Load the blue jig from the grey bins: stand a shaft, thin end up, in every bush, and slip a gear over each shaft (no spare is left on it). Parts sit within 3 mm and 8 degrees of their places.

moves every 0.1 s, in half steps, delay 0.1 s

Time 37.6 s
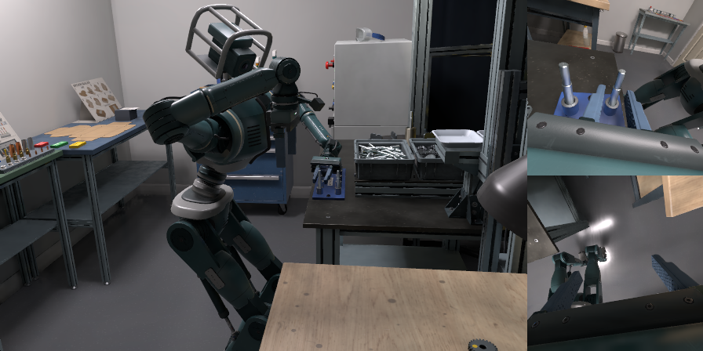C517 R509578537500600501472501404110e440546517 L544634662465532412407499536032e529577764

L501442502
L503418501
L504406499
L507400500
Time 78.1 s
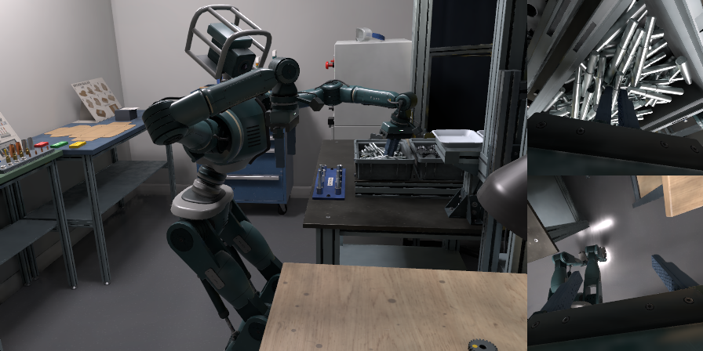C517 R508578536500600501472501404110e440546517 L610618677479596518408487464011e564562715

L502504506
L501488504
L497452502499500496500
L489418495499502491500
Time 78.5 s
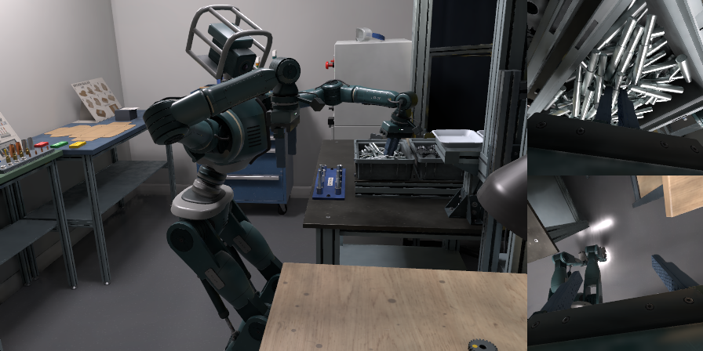C517 R509578537500600501472501404110e440546517 L610617678479596518408486464011e564562716

L476400485497504485500
L467404479498504482500e478438525
L468428481499502484500e476440521
L472454483498502489500e483458511
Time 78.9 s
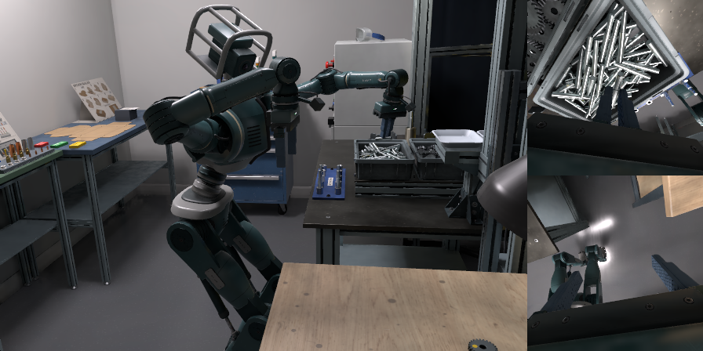C517 R509578537500600501472501404110e440546517 L605597674491598517406497466011e560551720

L484480491e493484507
L496494498
hold
hold
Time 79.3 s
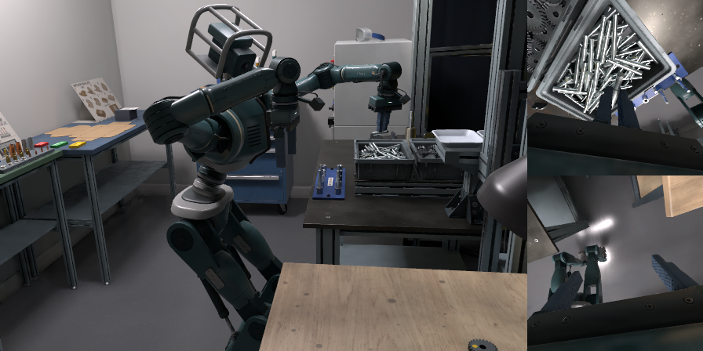C517 R509578537500600501472501404110e440546517 L602593673494599516406499467011e558546722

L486500507489502498500
L470500516473506499500
L450502529453510498500
L432508539437512499500
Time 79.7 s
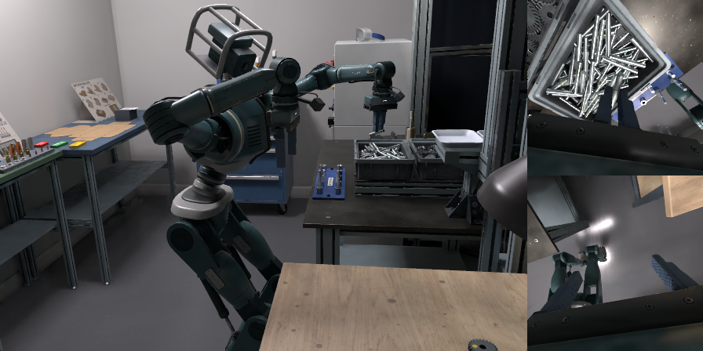C517 R509578536500600501472501404110e440546517 L598593675495600503405496470011e555548729

L421514544428514498500
L420520542425514495500
L423530540424514491500
L429542538423512489500
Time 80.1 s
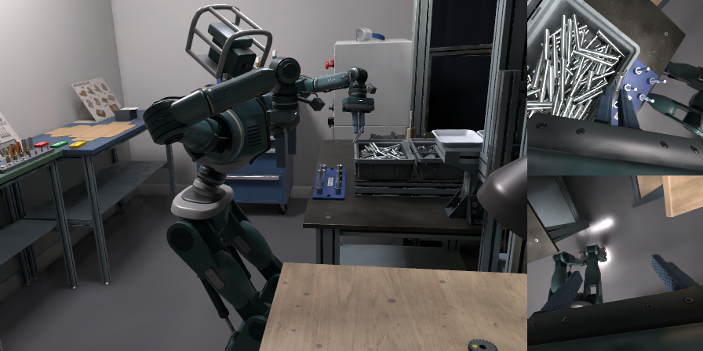C517 R509578537500600501472501404110e440546517 L581596684496588453402487484011e536562759

L441554530423512487500
L454564524427510484500e384532535
L466574518432506485500e428524515
L478580515441504487500
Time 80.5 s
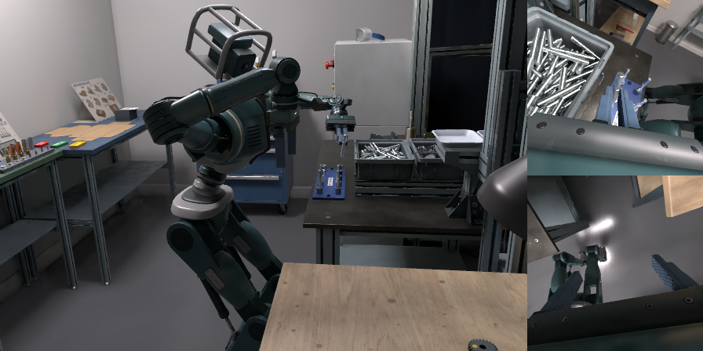C517 R509578537500600501472501404110e440546517 L569609690498551414400493498011e507573773

L488580511458500487500
L493574504477500491500
L497554502
L498534501499500498500
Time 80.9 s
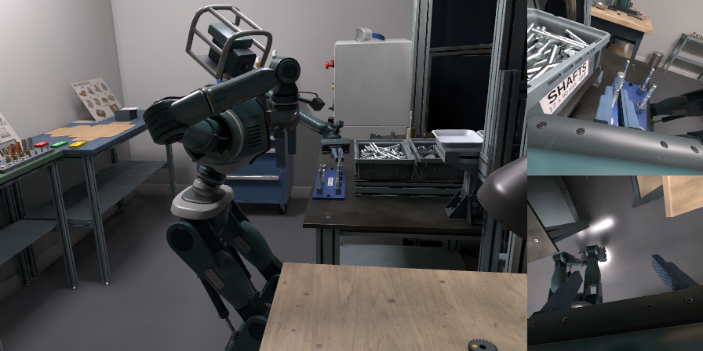C517 R509578537500600501472501404110e440546517 L567625692500526404400499499011e506575774

L500516500
hold
hold
hold
L500482500
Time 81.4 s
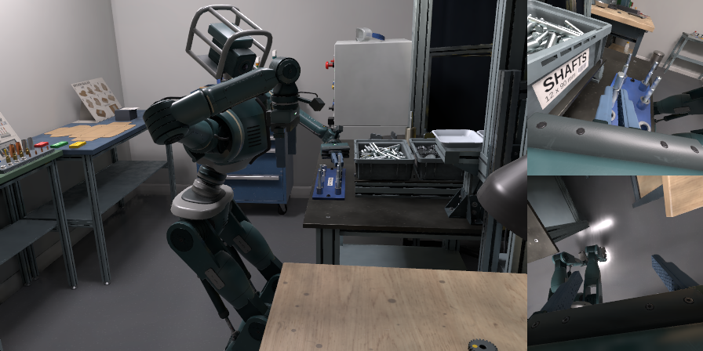C517 R509578537500600501472501404110e440546517 L567628692501527404400499499011e508575773

L500464500503500498500
L501442502514502493500
L504424502530502487500
L511416502547504480500
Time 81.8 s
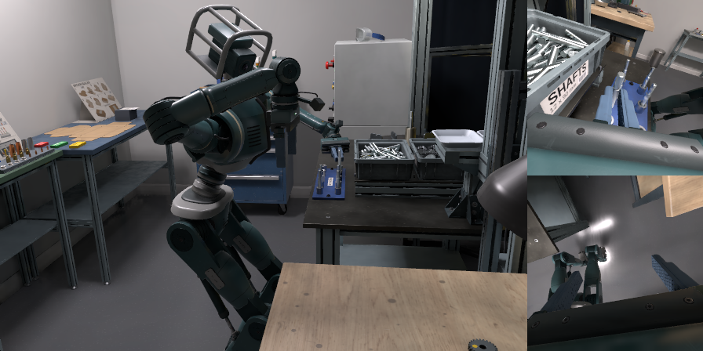C517 R509578537500600501472501404110e440546517 L567619692501534406400503500011e501575775

L521418505560506474500
L542430508564510474500
L563440511568512476500
L583460512569512477500
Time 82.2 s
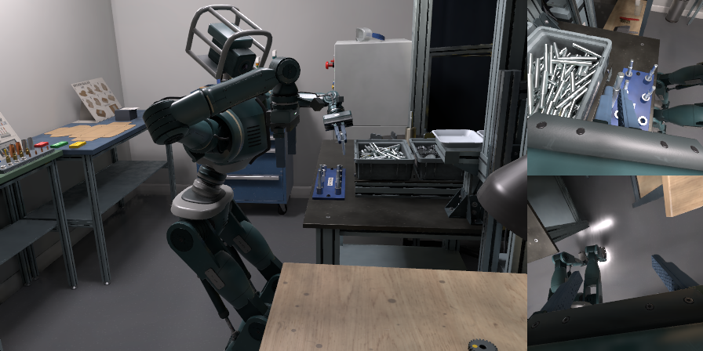C517 R508578537500600501472501404110e440546517 L572604693505565425402518509011e505573774

L595478513570514479500
L600496512569518485500
L603510513571520488500e618460418
L601524514572520492500
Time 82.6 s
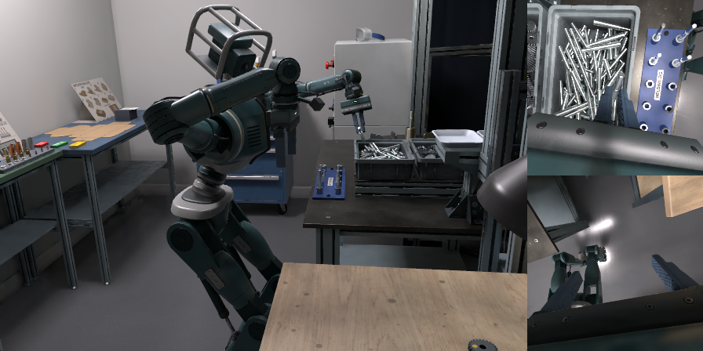C517 R509578537500600501472501404110e440546517 L591598696511593465407522531011e530567763

L597532514570520494500
L584544511558518497500
L570552508543514500500
L546550508524510500500
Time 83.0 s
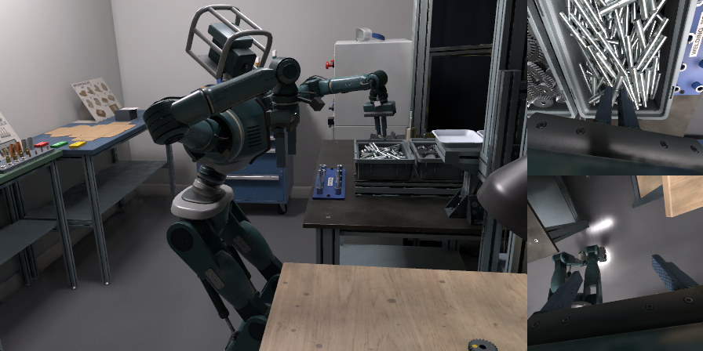C517 R509578536500600501472501404110e440546517 L613606698513598514414504551011e552561741

L525542505512506499500
L509526503
L503510501501500502500
hold
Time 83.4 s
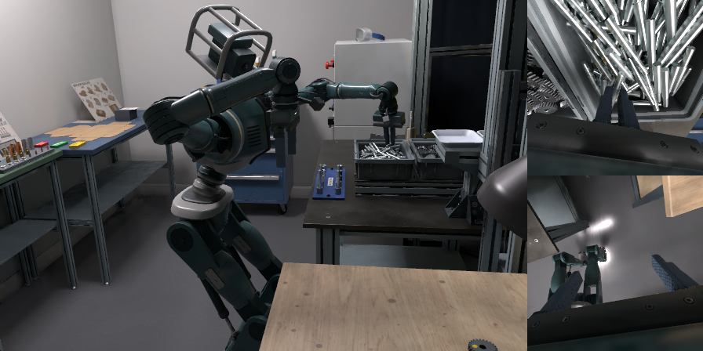C517 R509578537500600501472501404110e440546517 L618612699515597522416500554011e554563738

L499502498
hold
hold
hold
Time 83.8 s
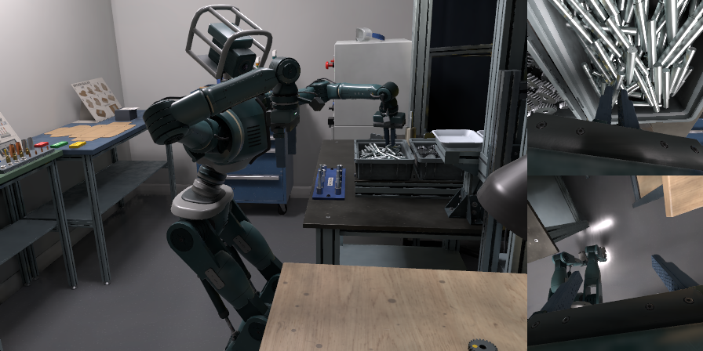C517 R509578537500600501472501404110e440546517 L618613699514597522416500554011e555563738

hold
hold
hold
L500504500
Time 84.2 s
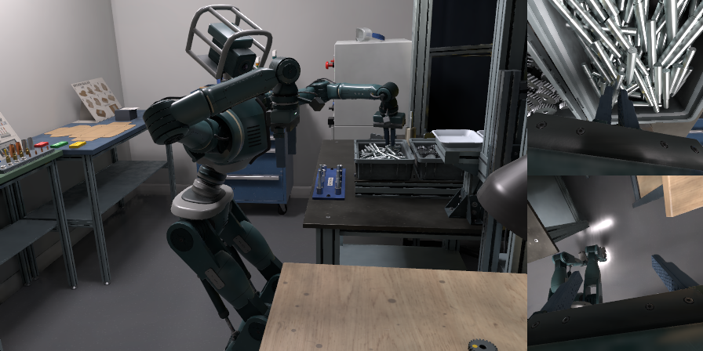C517 R509578537500600501472501404110e440546517 L618613699514597522416500554011e555563738

L500508500
L500512500
L500512500
L500498500
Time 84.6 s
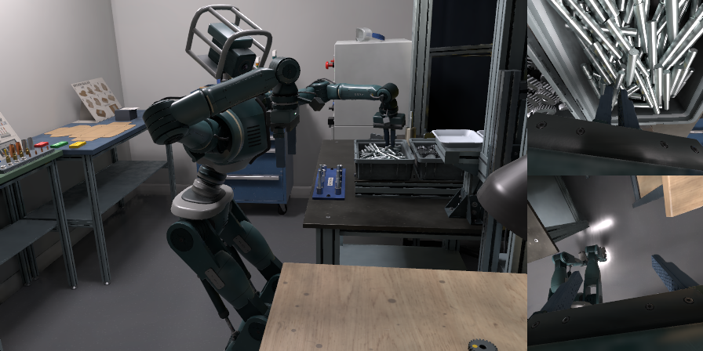C517 R509578536500600501472501404110e440546517 L618614699514597522416500554011e555563738

hold
hold
hold
hold
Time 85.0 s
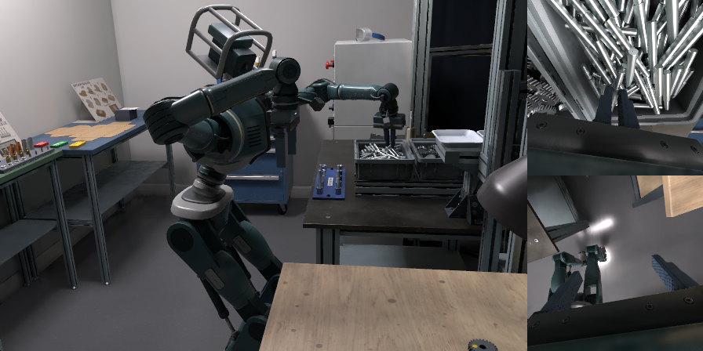C517 R509578537500600501472501404110e440546517 L618614699514597521416500554011e555563738

hold
L500500500500500500514
L500500500500500500509
hold
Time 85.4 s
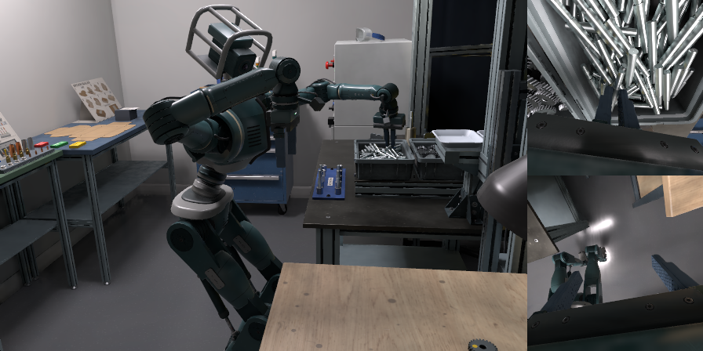C517 R509578537500600501472501404110e440546517 L618614699514597521416500554019e555563738

hold
L500496500
L500488500
L502472499500500500513
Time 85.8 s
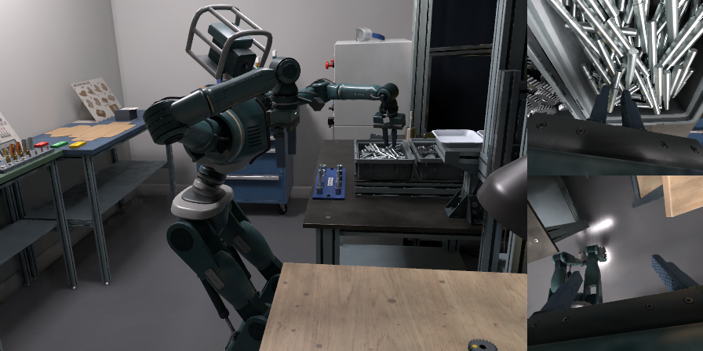C517 R509578537500600501472501404110e440546517 L618613699513597522416500554020e555563738

L506450498497500502500
L513432498493500504500
L519420497490500507500
L521418495487500506500
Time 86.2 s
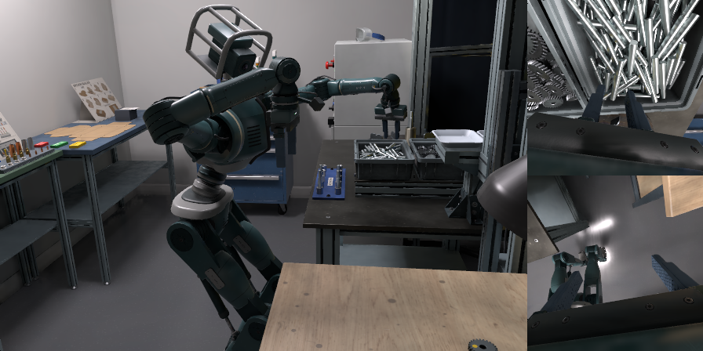C517 R509578537500600501472501404110e440546517 L620601699511598518416500554033e556558735

L517436496489500505500
L512458499493500504500
L507482500
hold
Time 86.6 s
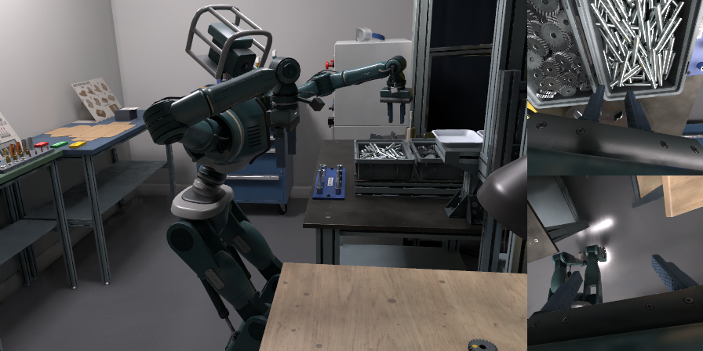C517 R509578537500600501472501404110e440546517 L623590698508599512416500554033e557555731

L500500500
hold
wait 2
L501500502
hold
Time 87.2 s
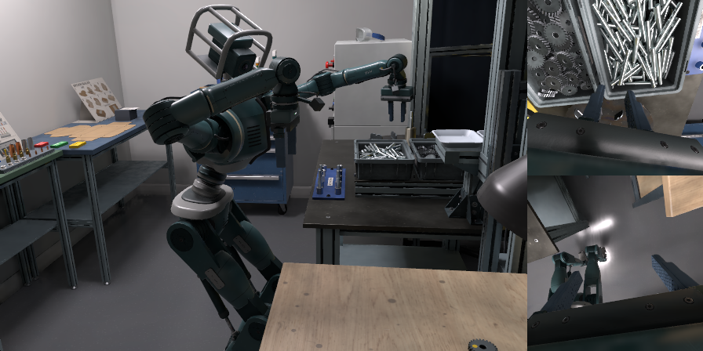C517 R509578536500600501472501404110e440546517 L623589698508599512416500554033e557554730

hold
L494502492496484501500
L486504483491462501500
L474508472486436500500
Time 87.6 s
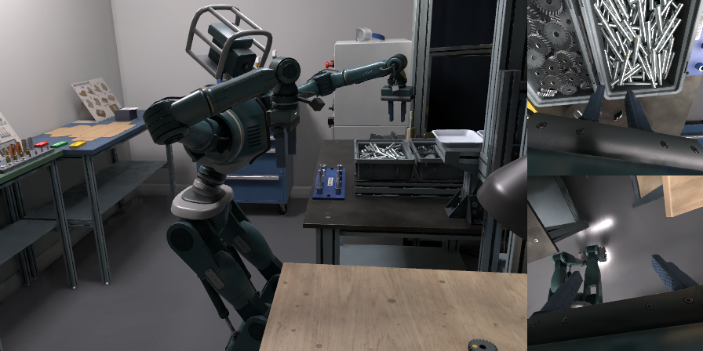C517 R509578537500600501472501404110e440546517 L623589698507599511414501550033e557554730

L464510461482414502500
L460512455480400506500
L460512452481394508500e495506513
L459514453483394511500e493504514
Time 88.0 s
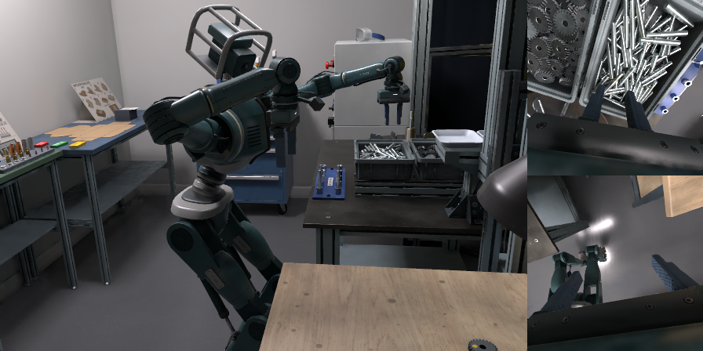C517 R509578537500600501472501404110e440546517 L616591690502600501400502494033e557557732

L457512454484394516500
L459512453486394519500
L459512453487394523500
L460510455488396525500
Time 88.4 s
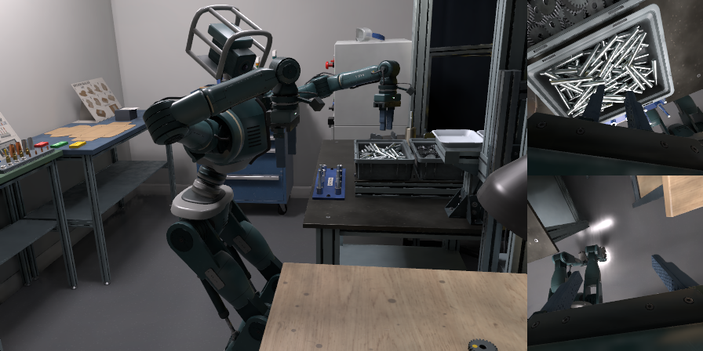C517 R509578537500600501472501404110e440546517 L606594678494599487442486420033e555559736

L464508457491404526500
L472508466496426522500
L480506477497450517500
L491504490498474508500
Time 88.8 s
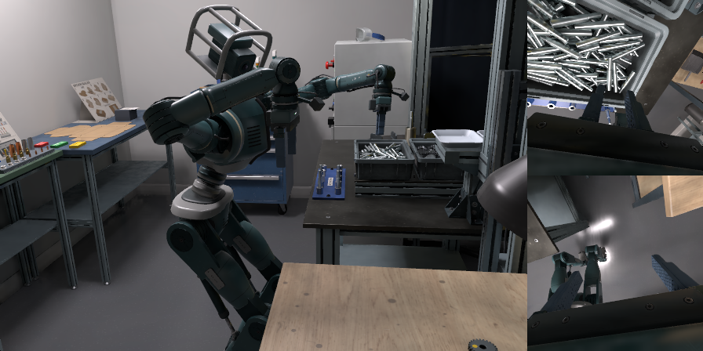C517 R509578537500600501472501404110e440546517 L599596671490597477497477403033e555560737

hold
L500500500
hold
L501498502500502500500
L504498509501516494500
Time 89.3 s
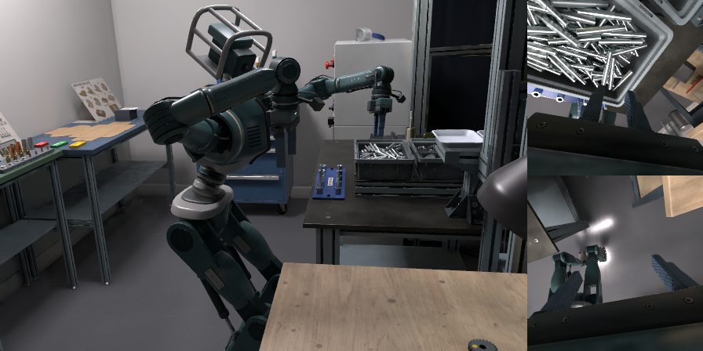C517 R509578537500600501472501404110e440546517 L598596670489596475509476403033e555560737

L507500522501534487500
L512500540504560481500e492496513
L519500553507582474500e492492513
L521498560510596472500
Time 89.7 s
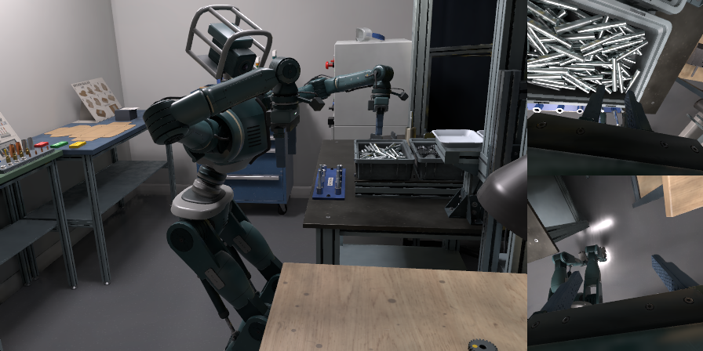C517 R509578537500600501472501404110e440546517 L601596677493598482466480408033e553560740

L523498562512600475500
L523498562514602478500
L524498564515604480500
L523498562519604482500
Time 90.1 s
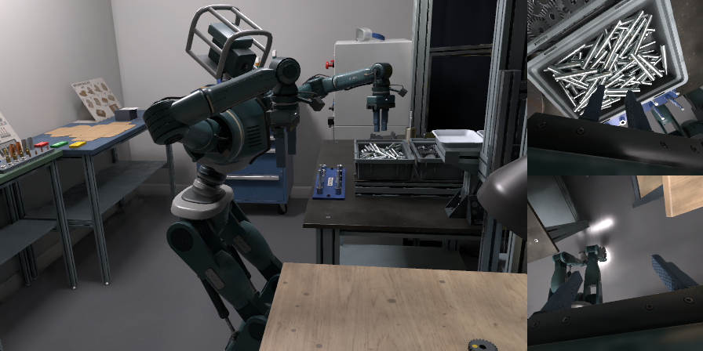C517 R509578536500600501472501404110e440546517 L606596691501600494410498456033e551560743

L523496562522602485500
L521496560522602490500
L520498559522594493500e487494516
L516498545518574495500
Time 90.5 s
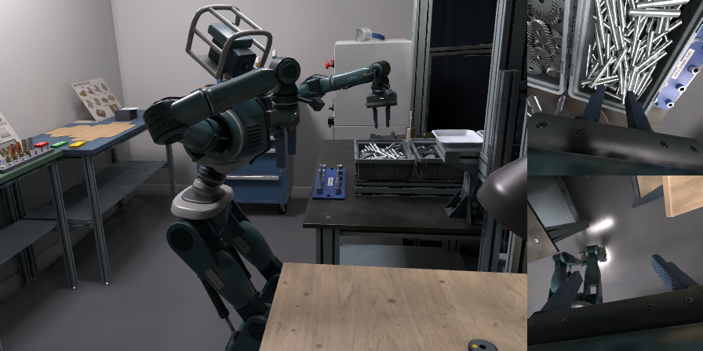C517 R509578536500600501472501404110e440546517 L610595702508600504402507520033e549560745

L510498529512550497500
L505500514507526500500
hold
hold
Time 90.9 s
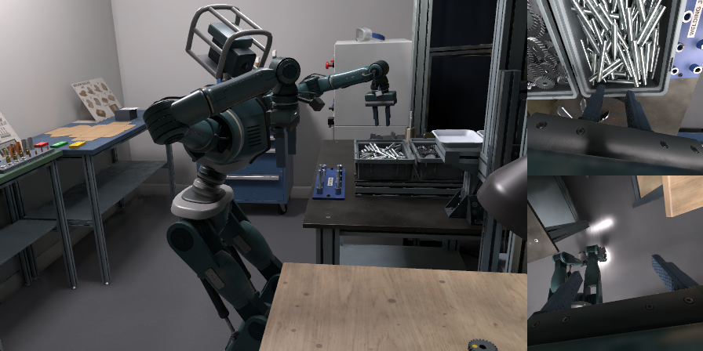C517 R509578537500600501472501404110e440546517 L612595708512599509413506550033e547560747

hold
L502510492499498491487
L505522482499496481500
L511542473499494467500
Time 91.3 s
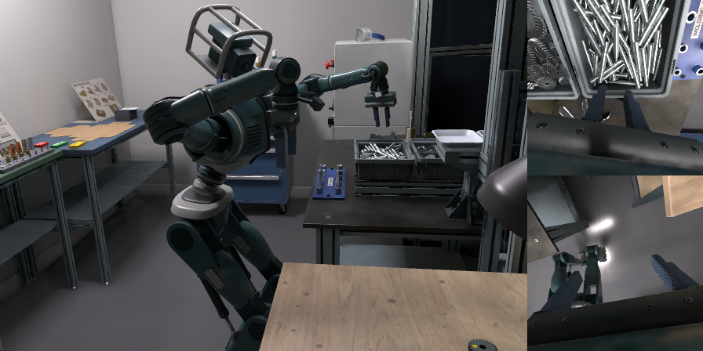C517 R509578537500600501472501404110e440546517 L612597706518598509413512548020e546561749

L515556466498492458500
L520562465496492459500
L523562473496494466500
L521554481498498479500
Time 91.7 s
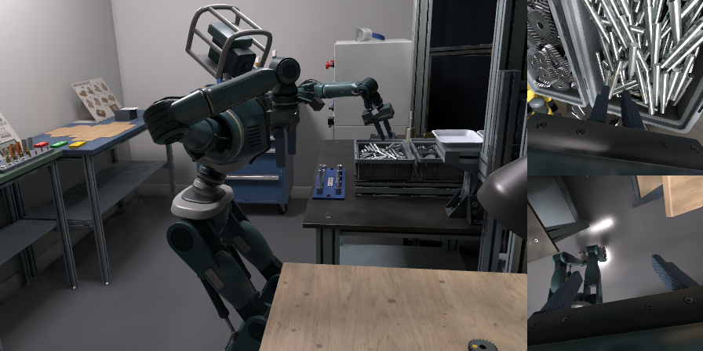C517 R509578537500600501472501404110e440546517 L615608700542590509417534544020e544565752

L517540489499500491500
L510524493
L505514497499500498500
L502506499
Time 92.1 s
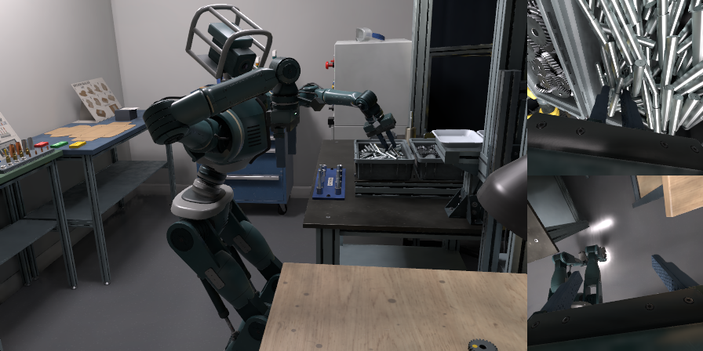C517 R509578536500600501472501404110e440546517 L618615697548587509419540543020e545569752

L500506500500500500480
hold
hold
hold
